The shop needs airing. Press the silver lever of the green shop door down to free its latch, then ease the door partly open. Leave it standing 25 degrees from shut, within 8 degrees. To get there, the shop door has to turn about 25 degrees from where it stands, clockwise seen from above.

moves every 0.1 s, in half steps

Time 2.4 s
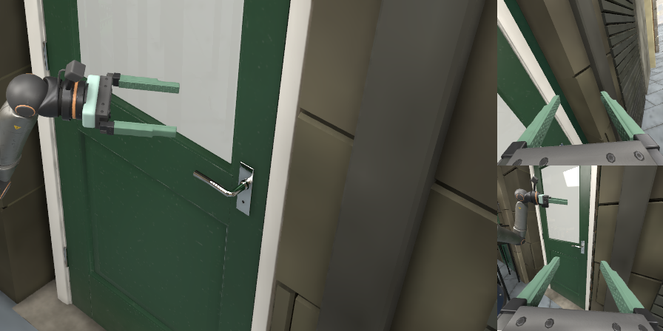C539 R491737417512507599599509487080e445785329 L487694520600508503501527404080e398751537

L500500500500500500466
L501506504501500502500
L503512510502500506500
L506526521506500513500
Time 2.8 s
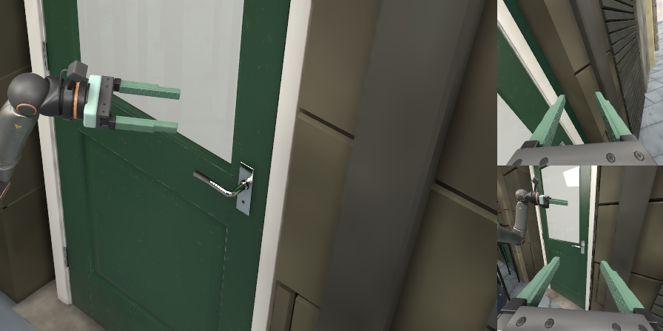C539 R491737417512507599599509487080e445785329 L487695521599510503500528404059e397751536

L509542533508500521500
L512554542510500526500
L514562548511500530500
L513566551511502532500
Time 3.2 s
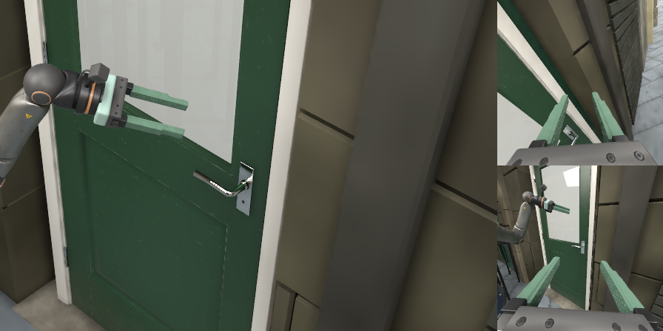C539 R491737417512507599599509487080e445785329 L490708531595531504493535407046e395749537

L513566551514502533500
L513564551514500535500
L510562547514500533500
L510562547514500533500
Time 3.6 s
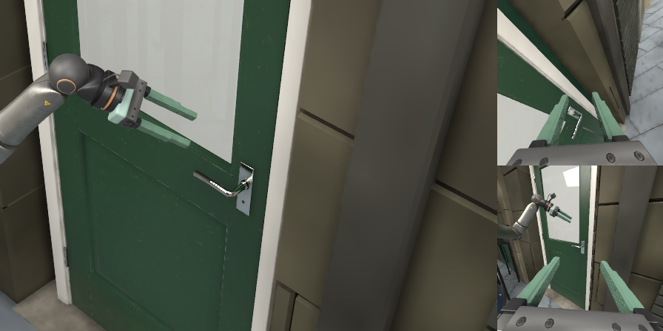C539 R491737417512507599599509487080e445785329 L492720541586550507483541410046e393743539

L509560547512500534500
L509558545512500534500
L508558543514500533500
L506558544513500532500
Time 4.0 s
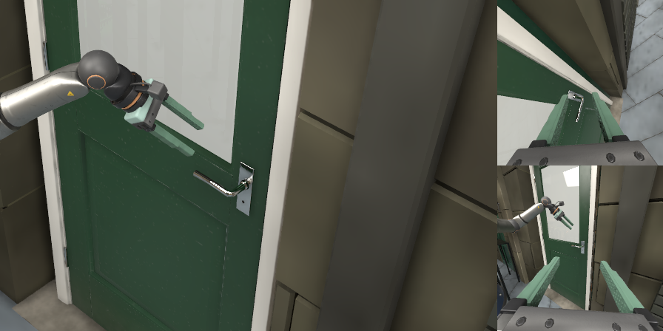C539 R491737417512507599599509487080e445785329 L494735551569571513471544415046e391729542

L506558544513500532500
L506556544514500533500
L505556544514500533500e530380487
L506558544514500533500
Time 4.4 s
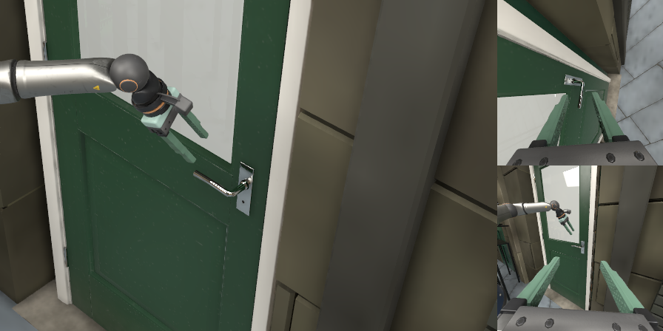C539 R491737417512507599599509487080e445785329 L495748561549585521460543419046e393704541

L508560543511502532500
L508560543511502532500
L506562542513500532500
L505568540513500532500
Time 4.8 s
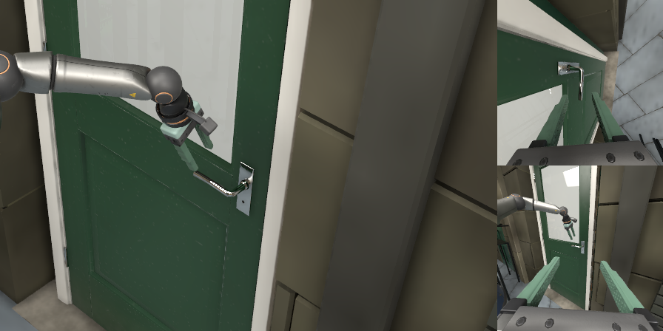C539 R491737417513507599599508487080e446785329 L496761571527592529449539423046e409693537

L505572540513502532500
L505562532509502524500
L504544522506500515500
L501524512504500507500
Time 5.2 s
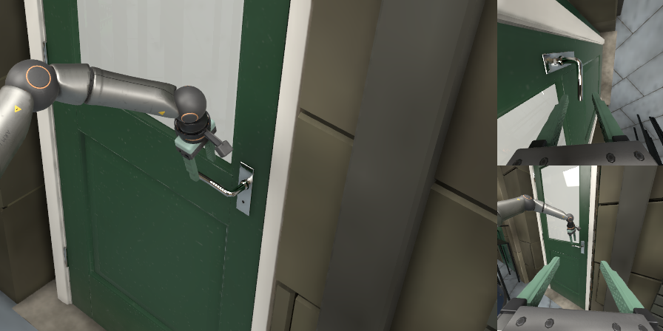C539 R491737417512507599599509487080e446785329 L497772576513593534443535426046e425694534

hold
L500502500
hold
hold
R500502500 L500498500
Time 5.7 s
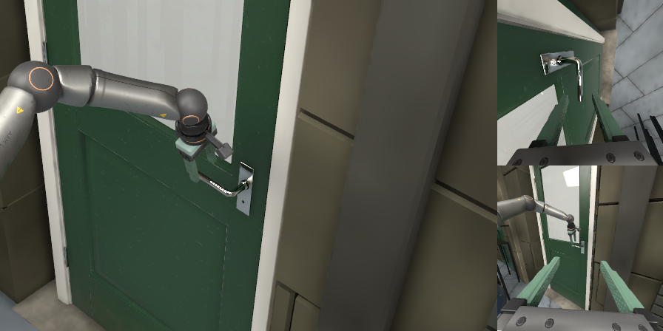C539 R491737417512507599599509487080e446785329 L497773577512593535442535426046e426695534

R500508500e498508501 Le498506501
R500516500e500516500 Le496512501
R500526500e500526500 Le496518499
R500530500e502532499 Le495520497
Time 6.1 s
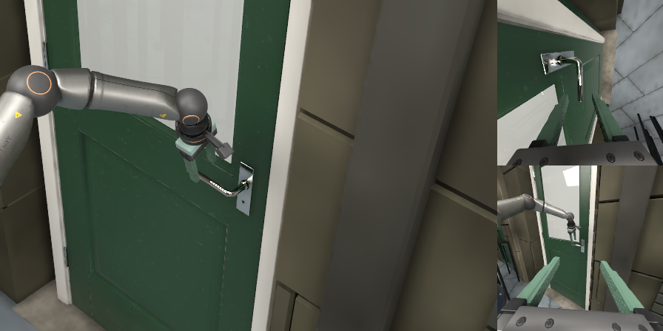C539 R491740417512507599599509487080e445788329 L497773577512593535442535426046e425697534

R500534500e502536499 Le495524497
R500536500e502538499 L498498501e495526497
R500538500e500538500 Le495526497
R500536500e500538500 Le497526497
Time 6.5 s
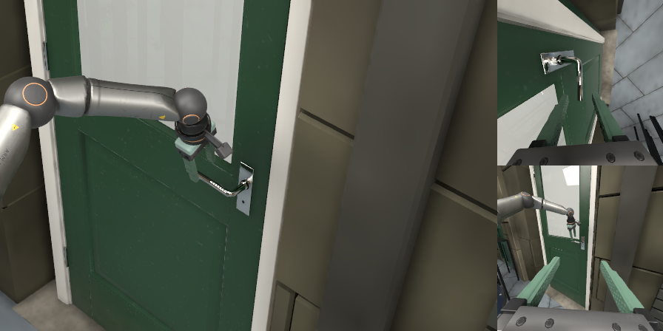C539 R491749417512507599599509487080e445796329 L497773577512593534442535426046e424702533

R500534500e500534500 Le499524496
R500530500e500530500 L499500498e499520496
R500522500e502522499 Le499514496
R500516500e500516500 L500502500
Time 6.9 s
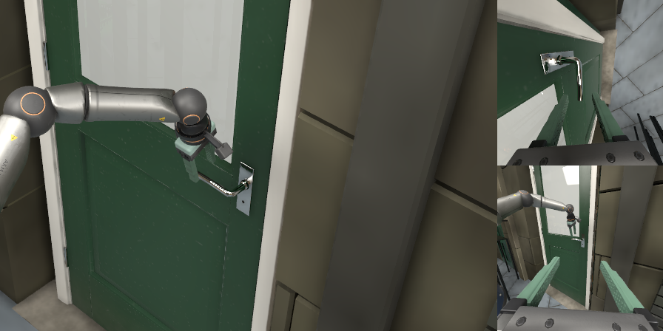C539 R491755417512507599599509487080e445803329 L497773577512593535442535426046e423707532

hold
hold
hold
hold
L500516506
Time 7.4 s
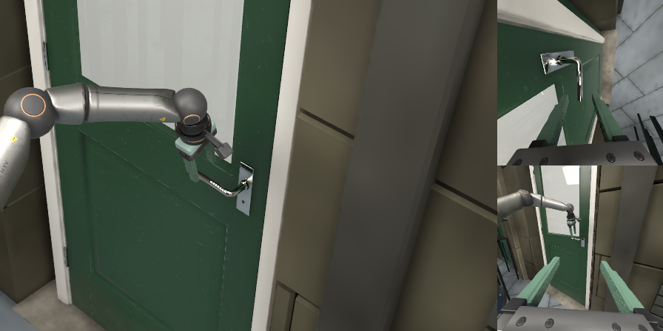C539 R491755417512507599599509487080e445804329 L497773577512593535442535426046e423707532

L502530514501500502500
L504544520
L506550521
L504548522
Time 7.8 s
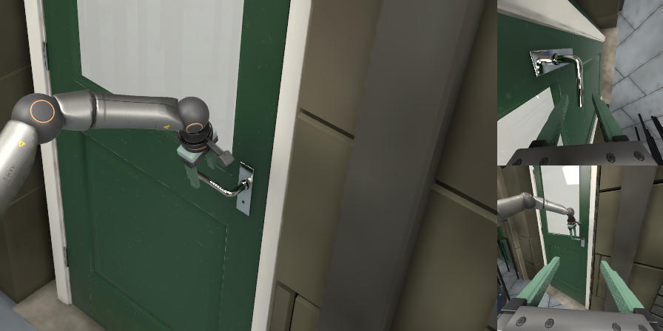C539 R491755417512507599599509487080e445804329 L498780580511593535442535426046e426711533

L505542517
L503530512
L504518505
hold
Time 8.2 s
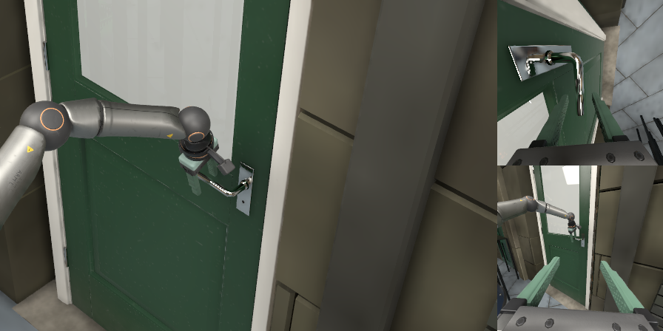C539 R491755417512507599599509487080e445804329 L499788583511593535442535426046e429715533

hold
L501500502
hold
L500500500
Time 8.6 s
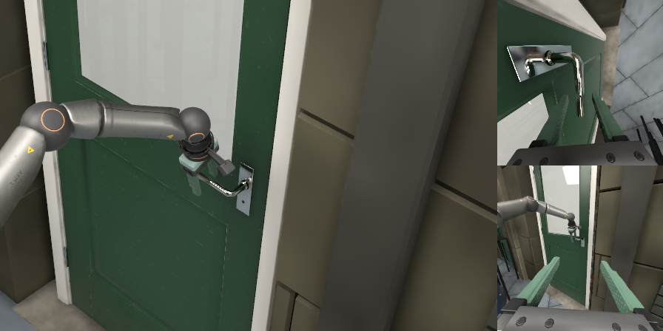C539 R491755417512507599599509487080e445804329 L499789583512593535442535426046e429715533

L500500500500500500460
L500500500500500500460
L500500500500500500460
L500500500500500500465
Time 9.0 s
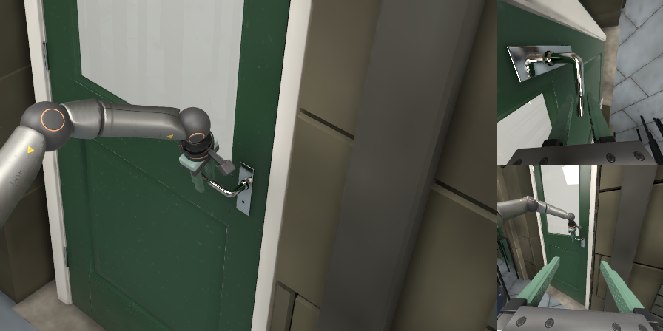C539 R491755417512507599599509487080e445804329 L499789583512593535442535426021e429715533

hold
hold
hold
hold
hold
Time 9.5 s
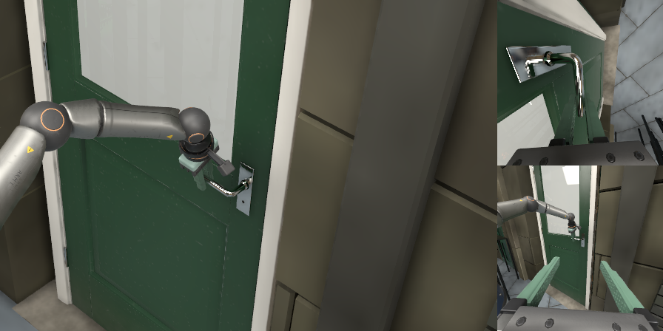C539 R491755417512507599599509487080e445804329 L499788583512593535441535427015e429715533

L500504500495498497500
L501508498491498492500
L501514498485496485500
L503522495479496479500
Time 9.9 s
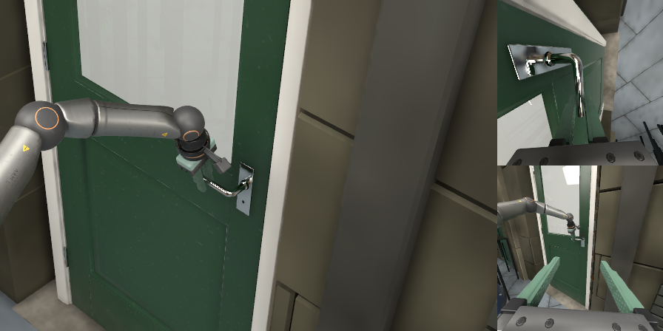C539 R491755417512507599599508487080e445804329 L499789583517593531442535426015e426716534

L507526494474496474500
L508528491471496473500
L510528491471496473500
L510528491471496471500
